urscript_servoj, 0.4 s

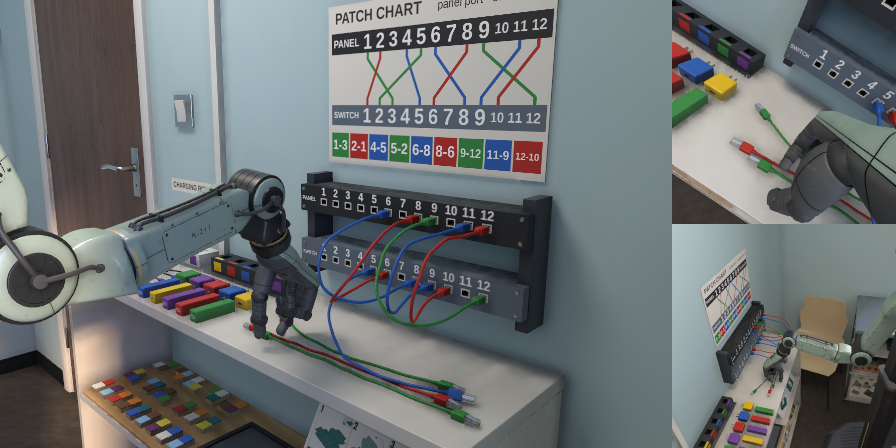R joints -75 13 91 6 -79 4, 168 539 32, -19 -17 -97, 25 94 -22, 16, tips 19 31 149, 20 81 150, 8 52 89, -14 49 79. Torso joints 704. Base. Camera 698 -254 411, -45 87 -20, 89 45 0
servoj([-1.3157, 0.2346, 1.5812, 0.1125, -1.3836, 0.0662])
rq_move(219)
set_thumb([0.019, 0.031, 0.149])
set_index([0.020, 0.081, 0.150])
set_middle([0.008, 0.052, 0.089])
set_ring([-0.014, 0.049, 0.079])
set_torso([0.704])
set_base([0.000, 0.000, 0.0000])

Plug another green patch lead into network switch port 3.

servoj([-1.3155, 0.2501, 1.5296, 0.1140, -1.3616, 0.0635])
set_base([0.000, 0.000, 0.0001])
